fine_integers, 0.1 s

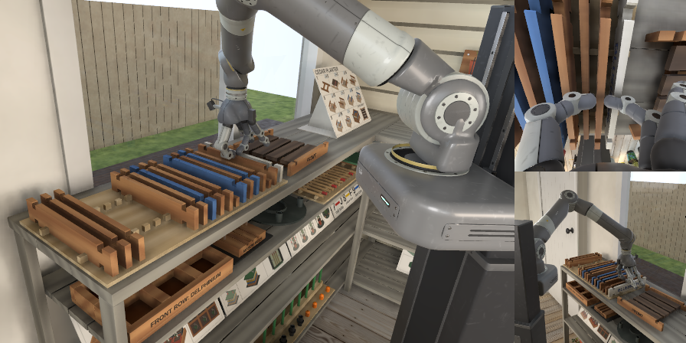R 405 -422 59, -3 -4 -100, -63 -77 5, 12, tips 0 -19 158, 30 122 160, 0 16 160, -30 124 158. Base. Camera 434 618 448, -9 -92 -39, -100 7 6
40512,-42195,5903,29139,-10447,-226,1190,0,-1887,15795,3034,12167,15972,0,1633,15964,-3034,12353,15811,0,0,0

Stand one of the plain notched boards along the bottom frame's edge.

40516,-42204,5927,29135,-10451,-222,663,0,-1387,15795,3034,12545,15600,0,1233,16064,-3034,12453,15711,0,-2,-3
